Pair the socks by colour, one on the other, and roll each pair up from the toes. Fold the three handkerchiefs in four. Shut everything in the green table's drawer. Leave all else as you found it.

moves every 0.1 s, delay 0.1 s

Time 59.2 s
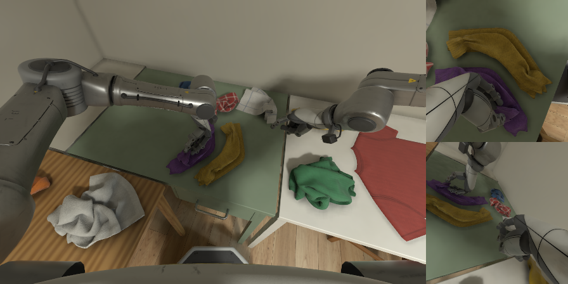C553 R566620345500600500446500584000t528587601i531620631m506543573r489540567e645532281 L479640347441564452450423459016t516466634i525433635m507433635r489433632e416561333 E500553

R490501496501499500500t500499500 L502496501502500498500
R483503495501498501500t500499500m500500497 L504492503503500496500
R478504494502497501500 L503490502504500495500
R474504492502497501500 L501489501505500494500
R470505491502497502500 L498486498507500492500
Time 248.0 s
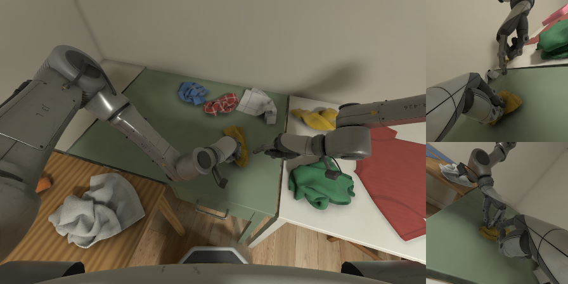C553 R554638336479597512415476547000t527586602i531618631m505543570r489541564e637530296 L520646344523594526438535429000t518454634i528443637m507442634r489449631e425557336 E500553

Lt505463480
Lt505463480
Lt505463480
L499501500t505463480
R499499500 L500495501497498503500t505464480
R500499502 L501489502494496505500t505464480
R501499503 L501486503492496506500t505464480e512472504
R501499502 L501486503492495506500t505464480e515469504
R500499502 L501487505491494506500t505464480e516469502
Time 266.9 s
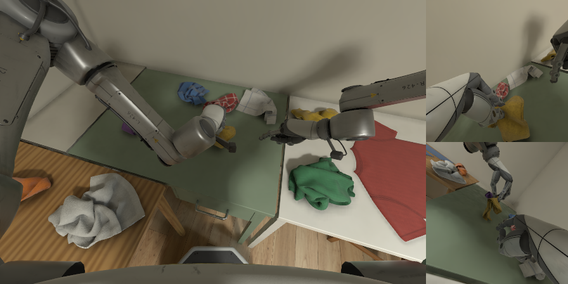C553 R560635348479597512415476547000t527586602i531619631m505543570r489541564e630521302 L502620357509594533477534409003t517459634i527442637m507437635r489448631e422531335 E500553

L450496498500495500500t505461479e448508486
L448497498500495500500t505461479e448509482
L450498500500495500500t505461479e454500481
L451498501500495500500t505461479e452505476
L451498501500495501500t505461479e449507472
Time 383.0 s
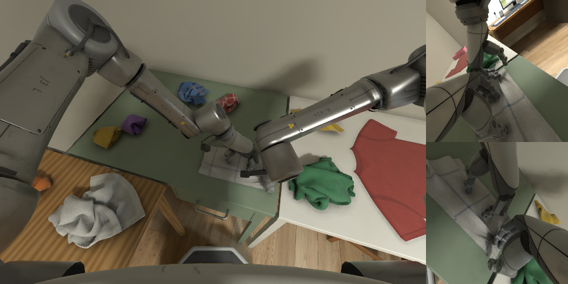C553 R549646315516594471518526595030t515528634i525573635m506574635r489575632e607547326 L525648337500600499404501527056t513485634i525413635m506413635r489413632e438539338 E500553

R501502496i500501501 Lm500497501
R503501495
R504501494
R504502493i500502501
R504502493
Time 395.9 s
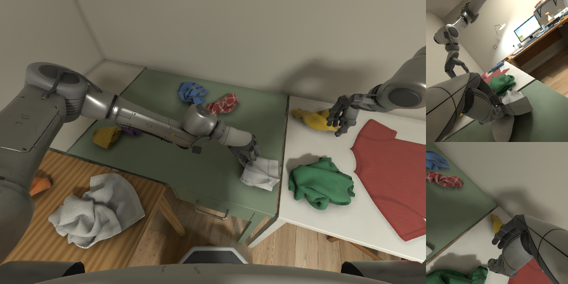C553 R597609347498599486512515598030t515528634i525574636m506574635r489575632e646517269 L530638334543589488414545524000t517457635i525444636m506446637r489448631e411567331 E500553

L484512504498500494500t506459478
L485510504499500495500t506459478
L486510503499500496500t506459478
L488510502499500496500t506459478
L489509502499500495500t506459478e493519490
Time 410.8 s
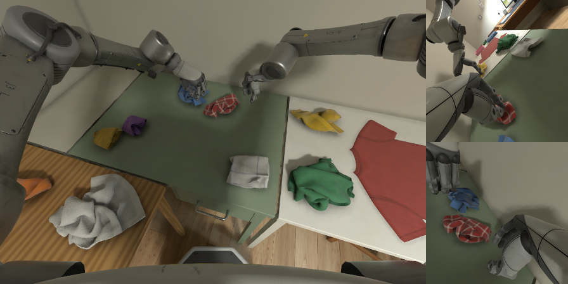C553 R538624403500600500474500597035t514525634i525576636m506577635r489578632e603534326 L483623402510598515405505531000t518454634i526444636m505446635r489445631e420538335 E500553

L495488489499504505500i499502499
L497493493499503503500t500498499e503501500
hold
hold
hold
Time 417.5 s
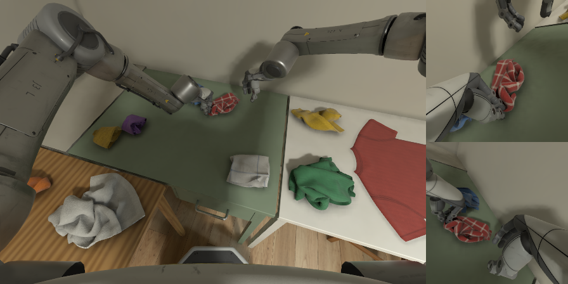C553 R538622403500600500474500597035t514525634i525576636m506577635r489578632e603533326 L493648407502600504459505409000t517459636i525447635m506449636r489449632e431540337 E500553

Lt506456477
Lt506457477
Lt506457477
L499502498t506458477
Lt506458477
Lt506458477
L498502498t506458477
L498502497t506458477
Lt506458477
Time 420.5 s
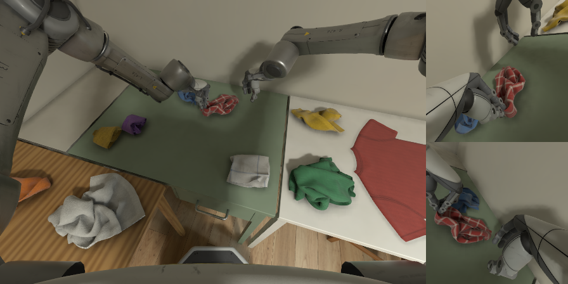C553 R538622403500600500474500597035t514525634i525576636m506577635r489578632e603533326 L489636403500600500447500415000t517456635i526446636m505449635r489449632e426527335 E500553

Lt506459478
Lt506459478
L498495497500501500500t506459478
L496488494500504500500t506459478
L494481490500506500500t506459478
L493476488500507500500t506459478
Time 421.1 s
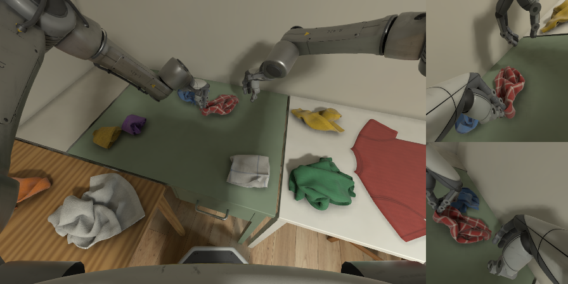C553 R538622403500600500474500597035t514525634i525576636m506577635r489578632e603533326 L488633401500600499444500417000t517456635i526446636m505449635r489449632e424523334 E500553

L492474487500508500500t506459478
L491471486500509500500t506459478
L490470485500510500500t506459478
L491470485500510500500t506459478
L491471486499509500500t506459478
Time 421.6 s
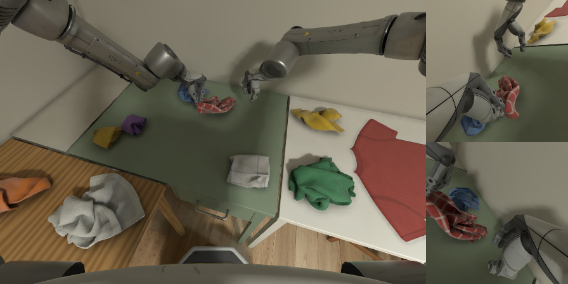C553 R538622403500600500474500597035t514525634i525576636m506577635r489578632e603533326 L484618394500600500431500427000t517456635i526446636m505449635r489449632e416511328 E500553

L491472486499509500500t506459478
L492475488499508500500t506459478
L494479490499507500500t506459478
L496485492500505500500t506459478
Lt506459478
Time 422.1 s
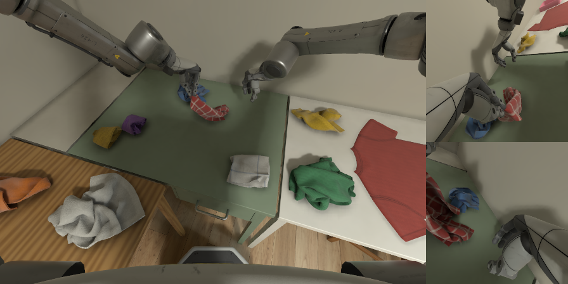C553 R538622403500600500474500597035t514525634i525576636m506577635r489578632e604533326 L480606388500600500422500438000t517456635i526446636m505449635r489449632e411502323 E500553

Lt506459478
L499500499499500500500t506459478
Lt506459478
L500499499t506459478
Lt506460478
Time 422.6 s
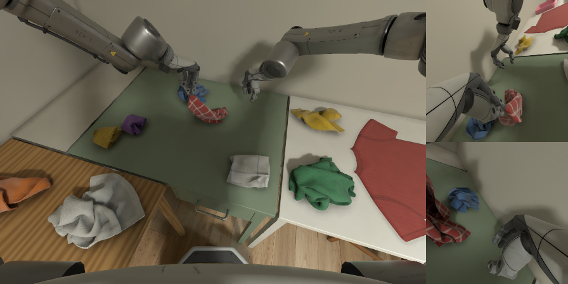C553 R538622403500600500474500597035t514525634i525576636m506577635r489578632e603533326 L480605388500600499421500439000t517456635i526446636m505449635r489449632e411502323 E500553

Lt506460478
Lt506459478
R501497497499500503500 L501492499t506459478
R503494494498501508500 L503483500t506460478
R506492491497502513500 L506474500t506460478
R508491489497503516500 L507469501t506459478e511482494
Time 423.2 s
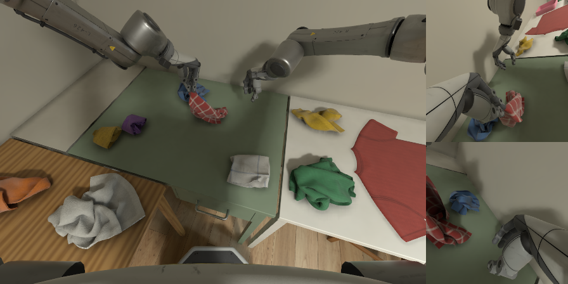C553 R539620401490599497476500597035t514525634i525576636m506577635r489578632e609534323 L481599388500600499421500439000t517456635i526446636m505449635r489449632e414497321 E500553

R508489489496503517500 L507466501t506459478e512481493
R508489489496503517500 L507466501t506460478e513481493
R507491490497502516500 L506469501t506460478
R505492492497502514500 L505473501t506459478
R503495494498502509500 L502483500t506459478
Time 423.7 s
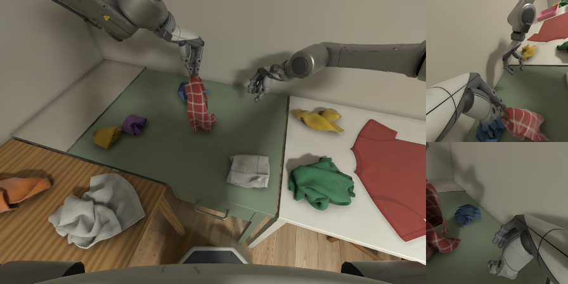C553 R542616397462592492480500598035t514525634i525576636m506577635r489578632e622542314 L485583390500600500421500439000t517456635i526446636m505449635r489449632e418486316 E500553

R500498497499501504500 L500493499t506460478
Lt506460478
R498499499 Lt506460478
Lt506459478
Lt506459478
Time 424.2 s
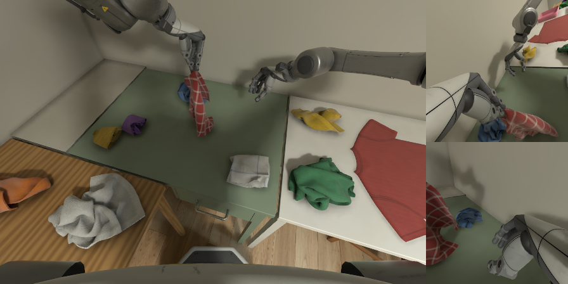C553 R542615396459591492481500598035t514525634i525576636m506577635r489578632e623544313 L485582390500600499421500439000t517456635i526446636m505449635r489449632e419485316 E500553

R500499498 Lt506460478
R500499497 Lt506460478
Lt506460478
L499499499t506459478
Lt506459478
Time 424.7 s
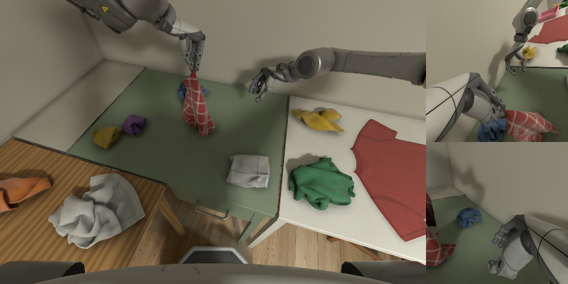C553 R542615396459591492481500598035t514525634i525576636m506577635r489578632e623544313 L485582390500600499421500439000t517456635i526446636m505449635r489449632e419485316 E500553

Lt506460478
Lt506460478
Lt506460478
Lt506459478
Lt506459478
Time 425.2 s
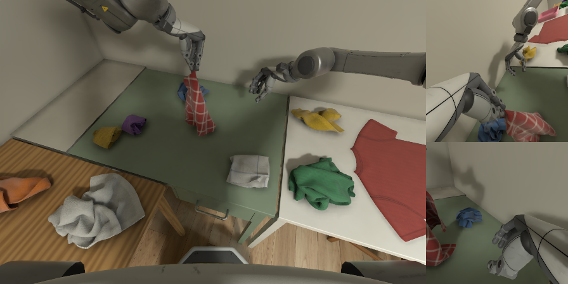C553 R542615396459591492481500598035t514525634i525576636m506577635r489578632e623544313 L485582390500600499421500439000t517456635i526446636m505449635r489449632e419485316 E500553

Lt506460478
Lt506460478
Lt506460478
Lt506459478
Lt506459478
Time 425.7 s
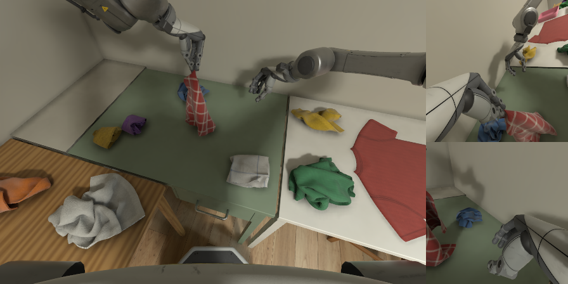C553 R542615396459591492481500598035t514525634i525576636m506577635r489578632e623544313 L485582390500600499421500439000t517456635i526446636m505449635r489449632e419485316 E500553

Lt506460478
Lt506460478
Lt506460478
Lt506459478
Lt506459478
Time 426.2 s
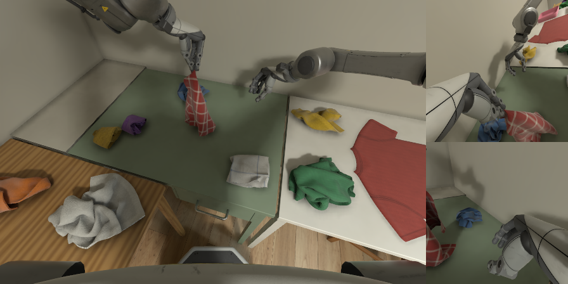C553 R542615396459591492481500598035t514525634i525576636m506577635r489578632e623544313 L485582390500600499421500439000t517456635i526446636m505449635r489449632e419485316 E500553

Lt506460478
Lt506460478
Lt506460478
Lt506459478
Lt506459478
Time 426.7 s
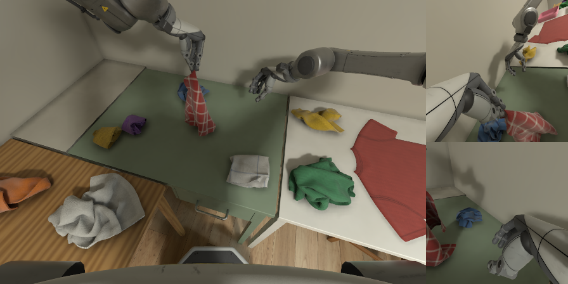C553 R542615396459591492481500598035t514525634i525576636m506577635r489578632e623544313 L485582390500600499421500439000t517456635i526446636m505449635r489449632e419485316 E500553

Lt506460478
Lt506460478
Lt506460478
Lt506459478
R497499499500500501500t500501500r500499500 Lt506459478
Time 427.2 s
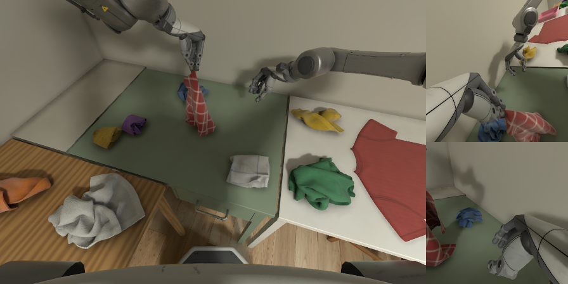C553 R542615396459591492481500598035t514525634i525576636m506577635r489578632e623544313 L485582390500600499421500439000t517456635i526446636m505449635r489449632e419485316 E500553

R494500499500501505500i500499500m500499500 Lt506460478
R491502499499502510500 Lt506460478
R487504500499503513500 Lt506460478
R485505500499504515500 Lt506459478
R483505501499505517500 Lt506459478
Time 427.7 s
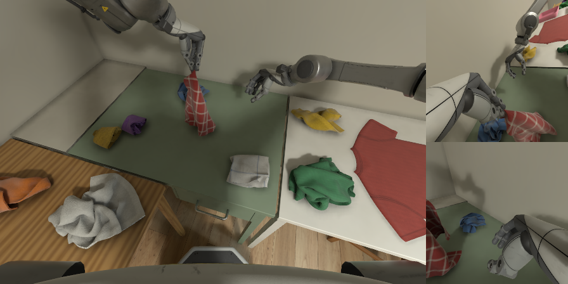C553 R536617396443582492485499599034t514526634i525575636m506576635r489577632e624554312 L485582390500600499421500439000t517456635i526446636m505449635r489449632e419485316 E500553

R483506501499505517500 Lt506460478
R482506500499505518500 Lt506460478
R482506499498505518500e492555490 Lt506460478
R483506500498505517500e488557488 Lt506459478
R485506500499504516500e485554488 Lt506459478
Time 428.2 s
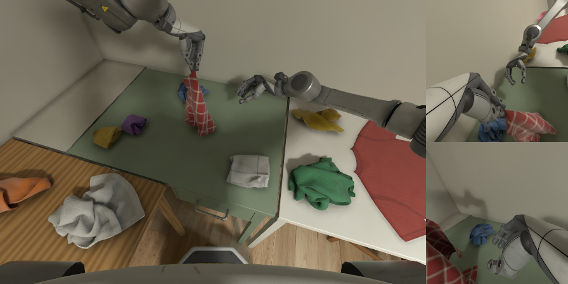C553 R527619397420560496494499600034t514526634i525575636m506576635r489577632e622578307 L485581390500600499421500439000t517456635i526446636m505449635r489449632e419485316 E500553

R486505500500504514500e484548488 Lt506460478
R489504499500503510500e484539490 Lt506460478
R494501499499502505500e489523494 Lt506460478
R497499498500501502500e494510499 Lt506459478
Lt506459478
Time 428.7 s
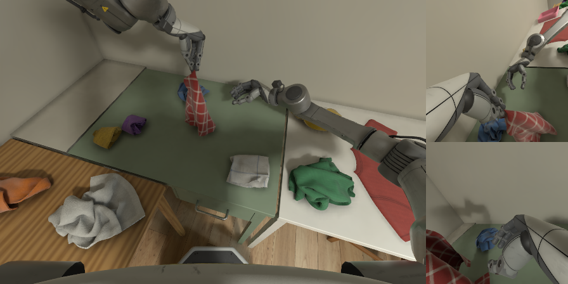C553 R522620397412547499499500600034t514526634i525575636m506576635r489577632e618593302 L485582390500600499421500439000t517456635i526446636m505449635r489449632e419485316 E500553

Lt506460478
Lt506460478
R496500498t500501500i500499500m500499500r500499500 Lt506460478
R487504495500501499500t500504500i500497500e494501504 Lt506459478
R478507493500503498500t500499500i500499500e493497508 Lt506459478
R475508492500503498500t500499500i500501500e494489513 Lt506460478
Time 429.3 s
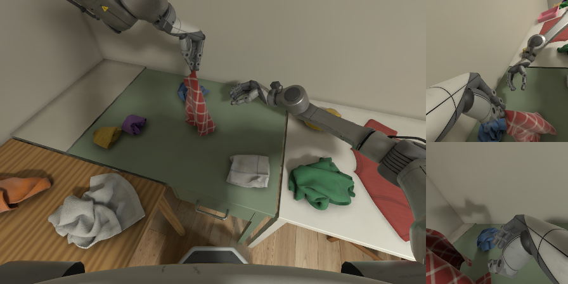C553 R519622396412548500500499600030t515528634i525573636m506575635r489576632e616592304 L485582390500600499421500439000t517456635i526446636m505449635r489449632e419485316 E500553

R476507492500503498500t500499500 Lt506460478
R476506493500503498500 Lt506460478
R478506494500503498500 Lt506459478
R481505496e483457530 Lt506459478
R483505496e483481518 Lt506460478
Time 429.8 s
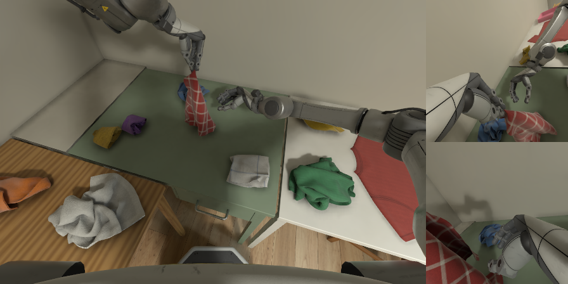C553 R507626394413549505505498600032t515526634i525575636m506575635r489576632e612570318 L485581390500600499421500439000t517456635i526446636m505449635r489449632e419485316 E500553

R482508495e482495513 Lt506460478
R482505497e482496512 Lt506460478
R483506498e483500510 Lt506459478
R485505498e485502508 Lt506459478
Re492501504 Lt506460478
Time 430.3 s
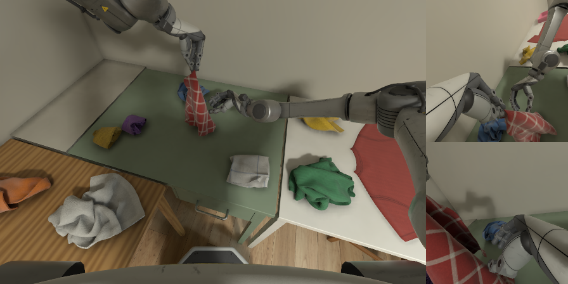C553 R498630393414550505505499600032t515526634i525575636m506575635r489576632e604567324 L485581390500600499421500439000t517456635i526446636m505449635r489449632e419485316 E500553

R497500498 Lt506460478
Lt506460478
Lt506459478
Lt506459478
Lt506460478
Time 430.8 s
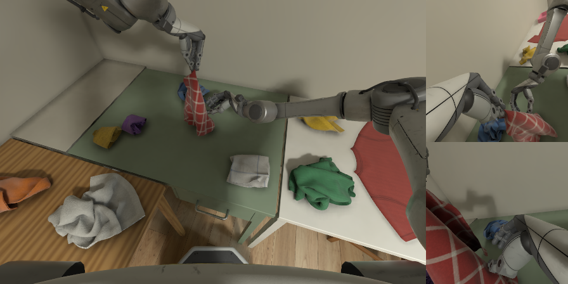C553 R497630393414550505505499600032t515526634i525575636m506575635r489576632e603567325 L485581390500600499421500439000t517456635i526446636m505449635r489449632e419485316 E500553

Lt506460478
Lt506460478
Lt506459478
Lt506459478
Lt506460478
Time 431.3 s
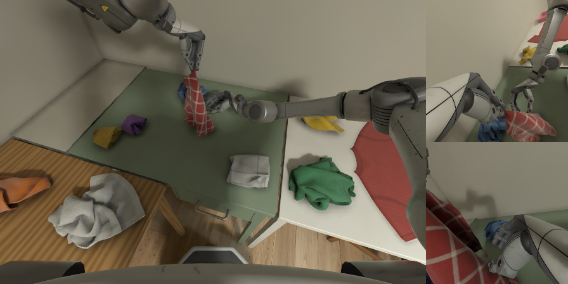C553 R497630393414550505505499600032t515526634i525575636m506575635r489576632e603567324 L485581390500600499421500439000t517456635i526446636m505449635r489449632e419485316 E500553

R496499500 Lt506460478
R493501502 Lt506460478
R490502503 Lt506459478
R489503503 Lt506459478
R489503504 Lt506460478
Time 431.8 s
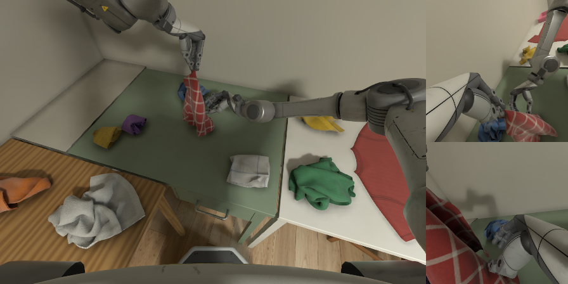C553 R494631395414550505505499600032t515526634i525575636m506575635r489576632e600569326 L485581390500600499421500439000t517456635i526446636m505449635r489449632e420485316 E500553

R489503504 Lt506460478
R491502503 Lt506460478
R493501502 Lt506459478
Lt506459478
R499499499 Lt506460478
